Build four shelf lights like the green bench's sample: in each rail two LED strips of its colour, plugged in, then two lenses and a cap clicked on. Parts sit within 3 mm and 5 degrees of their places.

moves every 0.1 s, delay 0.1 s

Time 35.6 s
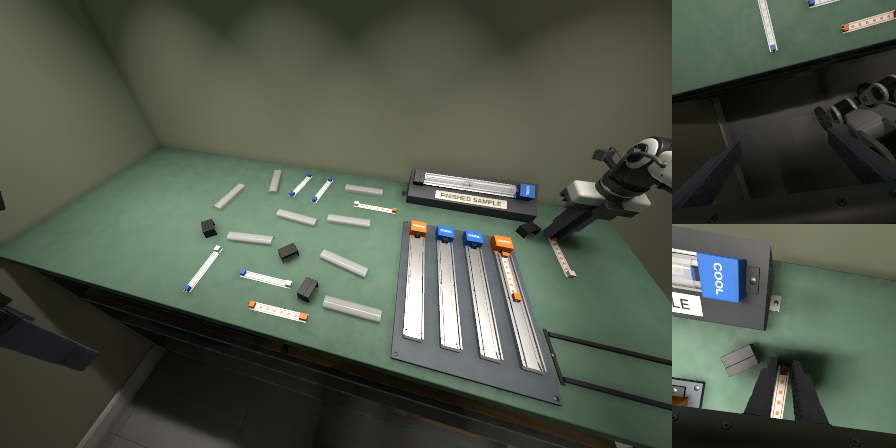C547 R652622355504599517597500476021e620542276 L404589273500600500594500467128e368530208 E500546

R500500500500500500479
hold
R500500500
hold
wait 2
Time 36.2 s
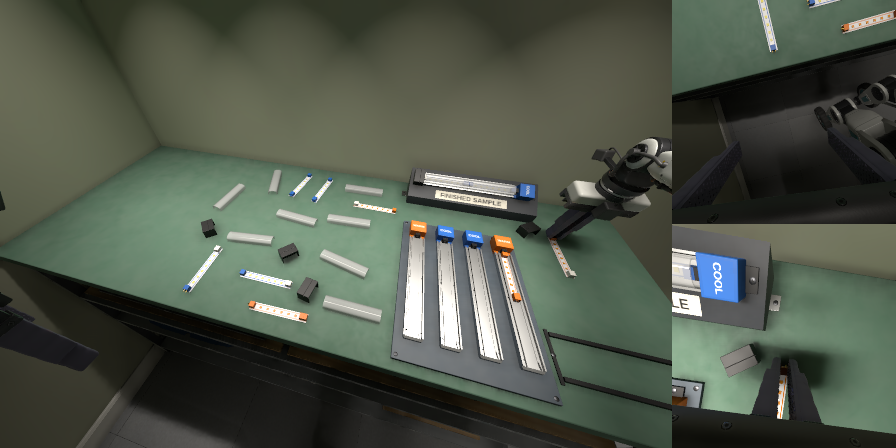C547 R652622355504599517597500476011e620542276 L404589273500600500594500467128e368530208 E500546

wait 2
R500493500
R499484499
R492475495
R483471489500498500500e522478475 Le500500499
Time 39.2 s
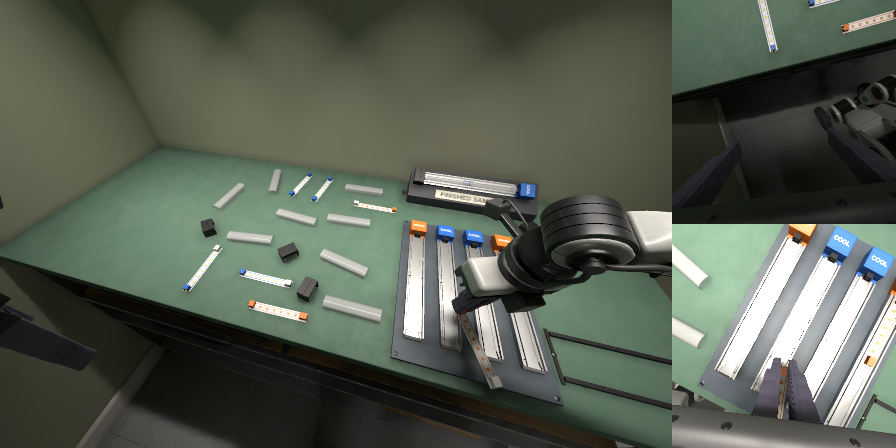C547 R565610298498598517600501510010e634532256 L404588273500600500594500467128e368530208 E500546

B500500479
R501500500 L501500501 B500500461
B500500447
R501500499 B500500439
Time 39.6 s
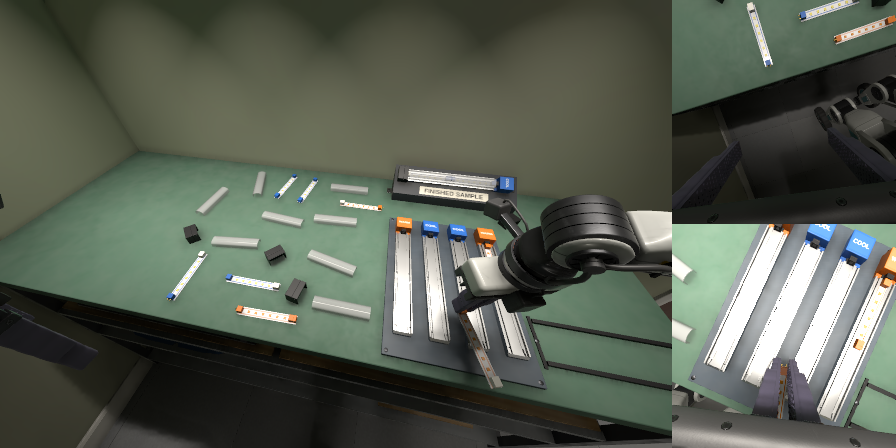C547 R565610298498598517600500509010e634532259 L405589274500600500594500466128e368530206 E500546

B500500435
L500500500 B500500437
B500500445
B500500457
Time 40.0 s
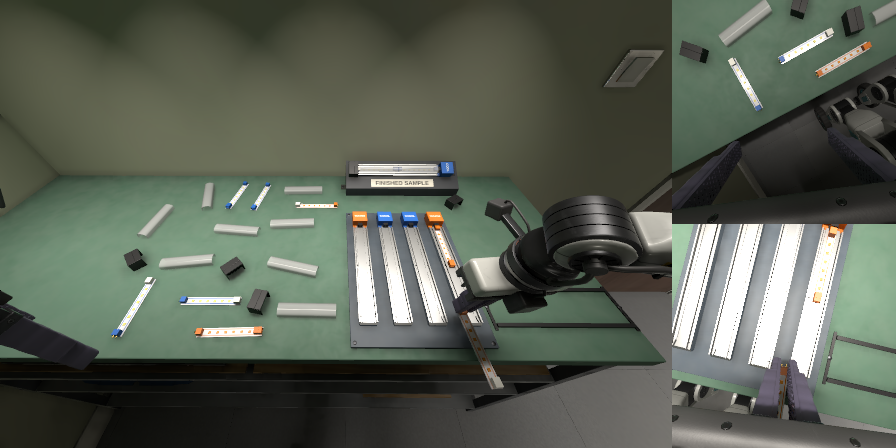C547 R565610298498598517600501509010e634532258 L405588274500600500594500467128e368531206 E500546

B500500473
R499500500500500499500 B500500489
R499500501 L499500499
hold
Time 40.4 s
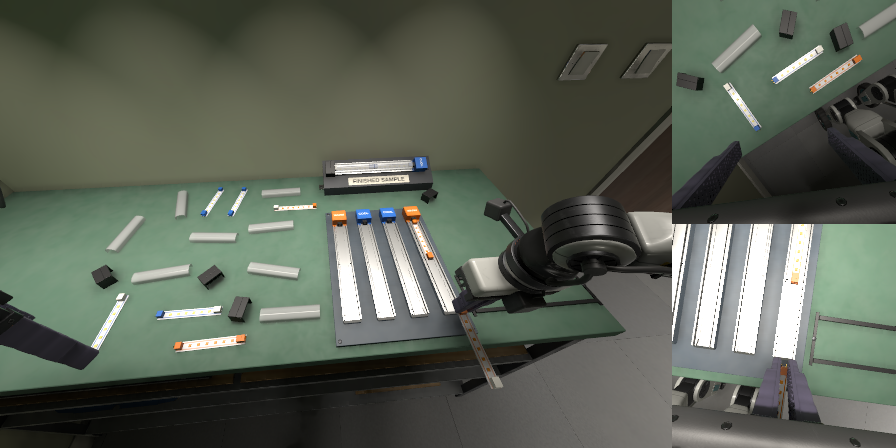C547 R565610298498598518600500510010e634532256 L405588274500600500594500467128e368531209 E500546

hold
hold
hold
R500501500
R500505500
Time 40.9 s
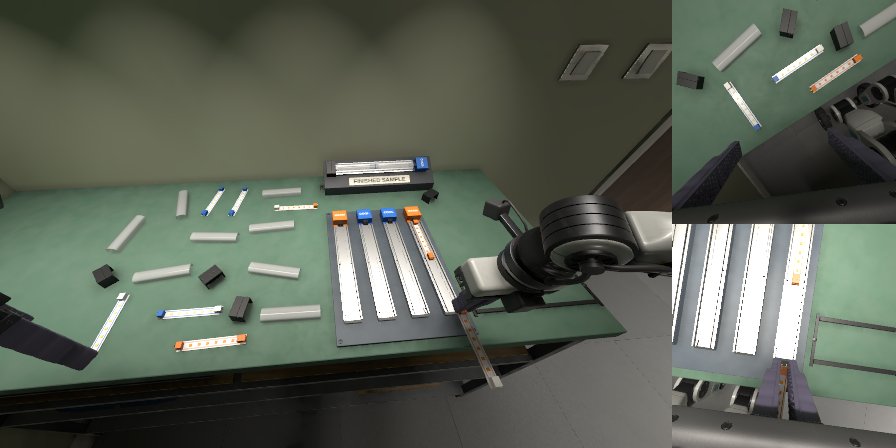C547 R565610298498598517600500510010e634532256 L405588273500600500594500467128e368530209 E500546

R500509501
R500511501
R500512501
R500510501
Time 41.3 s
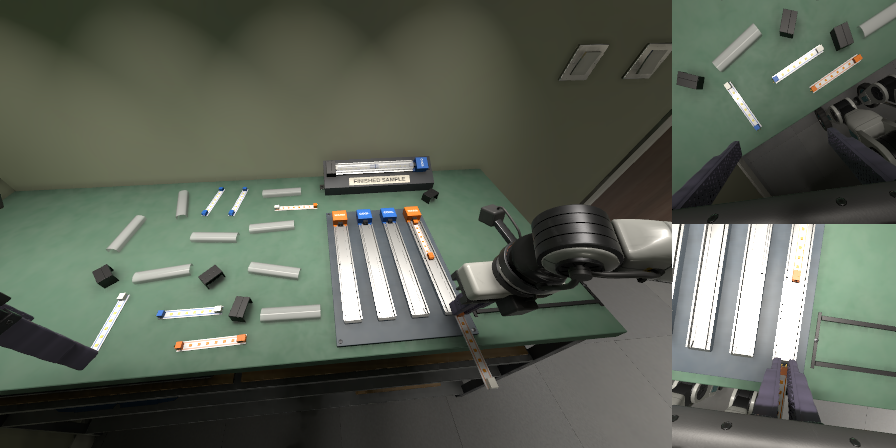C547 R565614298498598517600500509010e634533257 L405588273500600500594500467128e368530208 E500546

R500506502
R499503503
R499502505
R500502506
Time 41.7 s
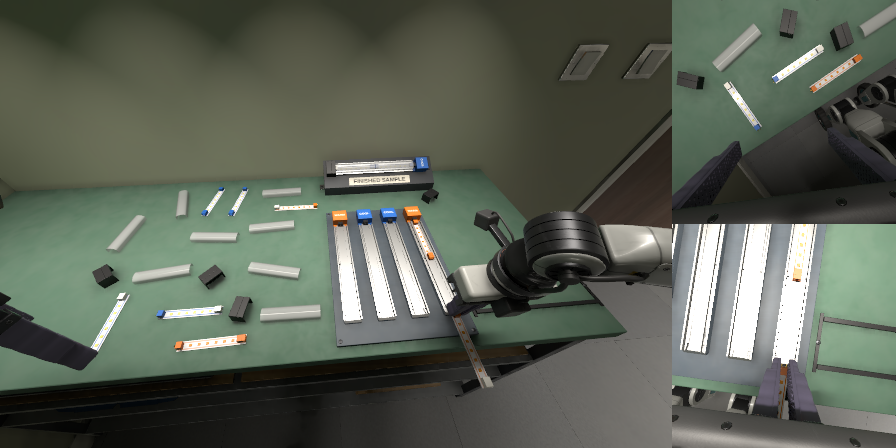C547 R565617299498598517600500510010e634534258 L404588273500600500594500467128e368530209 E500546

R500502507
R499502510
R499502513
R499502515
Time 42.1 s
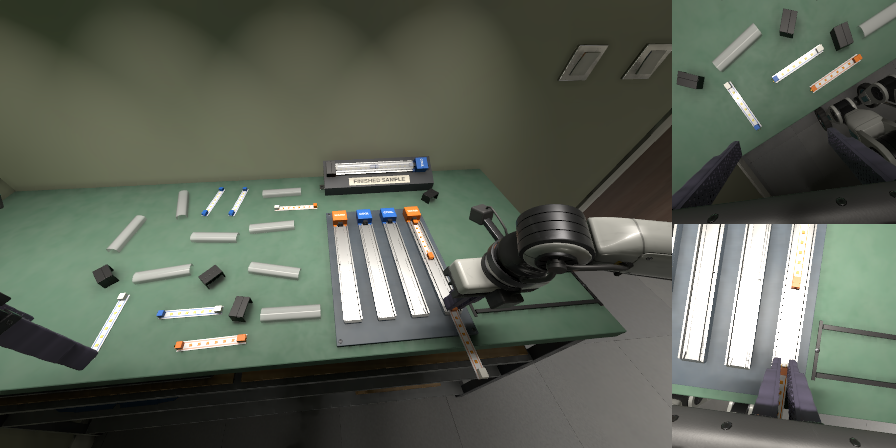C547 R565617303498598517600500510011e632534260 L405588273500600500594500467128e368530209 E500546

R499501514
R499501509
hold
R500501501
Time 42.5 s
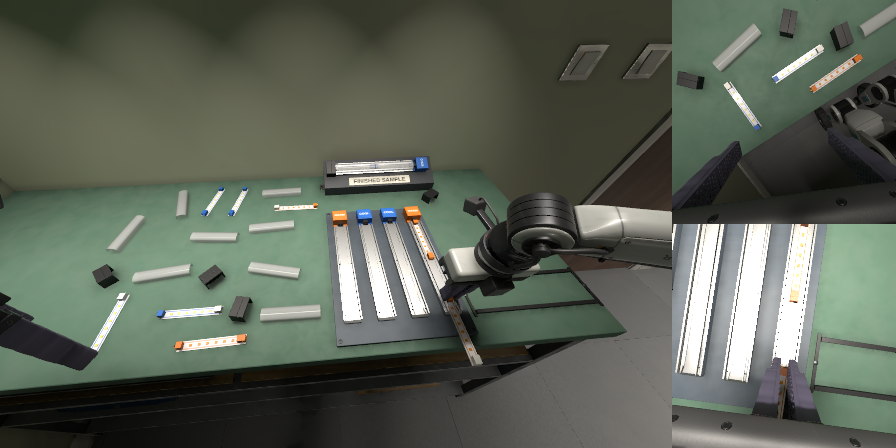C547 R564617308498599517600500510010e631534263 L405588273500600500594500467128e368530209 E500546

hold
R500501502
R500501508
R499501516
R498501526e489496515
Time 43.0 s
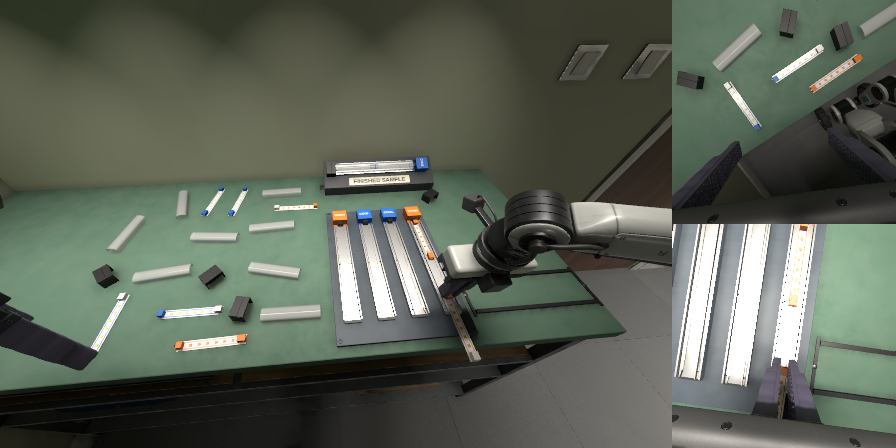C547 R564617310498598517600500510011e630534263 L405588273500600500594500467128e368530209 E500546

R497500534
R497500534
R497500530
R498500522
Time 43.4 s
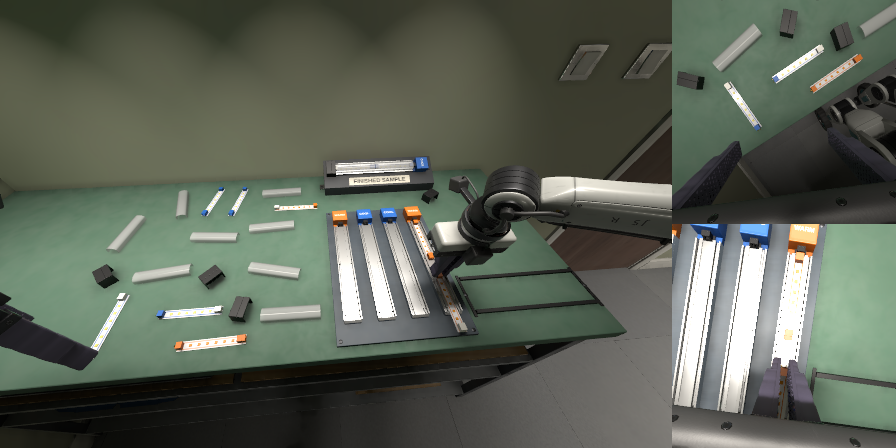C547 R563617324498599517600500509010e625533270 L405589273500600500594500467128e368530208 E500546

R499500514501500500510
R499500507501500500508
hold
R500500500500500500500
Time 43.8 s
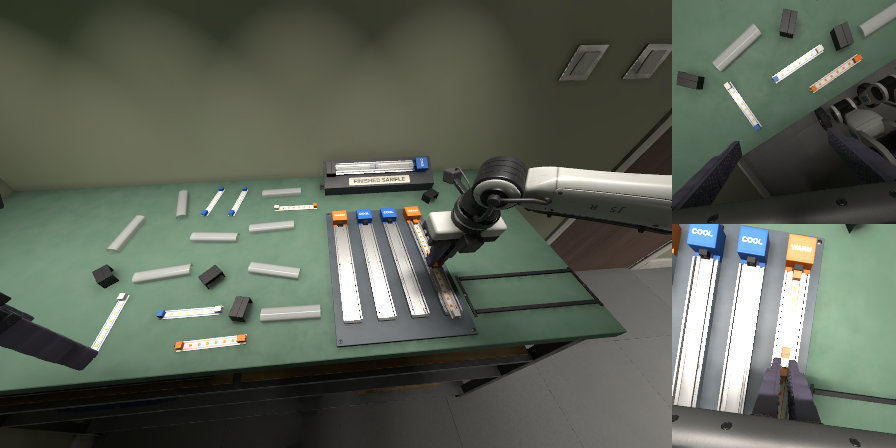C547 R562617329499598517600500509012e622534274 L405589273500600500594500467128e368530209 E500546

hold
hold
R500500499499500500500
R501500492495500500500
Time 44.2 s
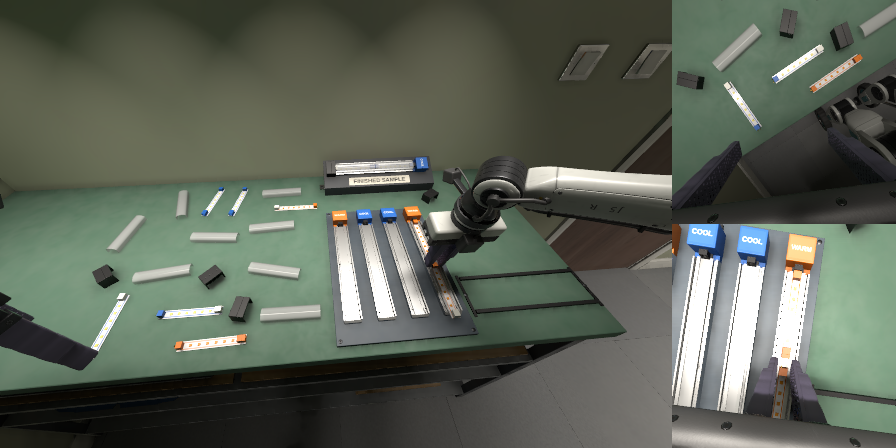C547 R562617329499599517600500509018e622534274 L405589273500600500594500467128e368530209 E500546

R502500485491500499500
R502500481489500499500
R501501482489500499500
R500501489
